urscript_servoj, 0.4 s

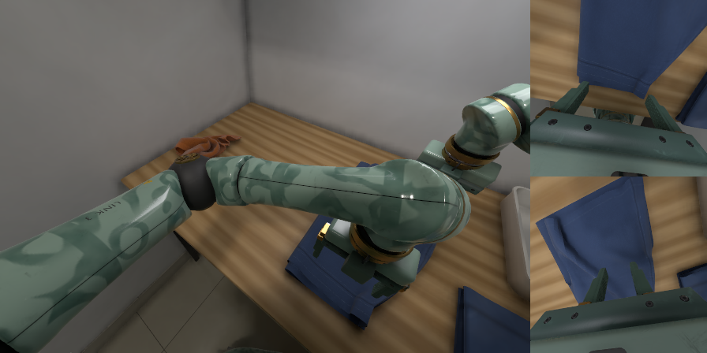R joints 101 61 -88 108 -135 112 -131, 516 -336 901, 10 -10 -99, -64 -77 2, 40. L joints 85 -12 -79 102 127 -137 131, 322 -123 890, -1 -1 -100, -51 -86 1, 100. Torso joints 227. Base. Head 7 47. Camera 194 9 1259, 67 8 -74, 12 -99 0
servoj([1.7713, 1.0727, -1.5280, 1.8826, -2.3594, 1.9527, -2.2780]) # right
rq_move(163) # right
servoj([1.4846, -0.2087, -1.3708, 1.7723, 2.2156, -2.3907, 2.2830]) # left
rq_move(23) # left
set_torso([0.227])
set_base([0.000, 0.000, 0.0000])
set_head([0.1199, 0.8282])

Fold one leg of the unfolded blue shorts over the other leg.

servoj([1.7976, 0.8528, -1.6035, 1.6557, -2.4501, 1.9490, -2.3421]) # right
set_base([0.000, 0.000, 0.0002])
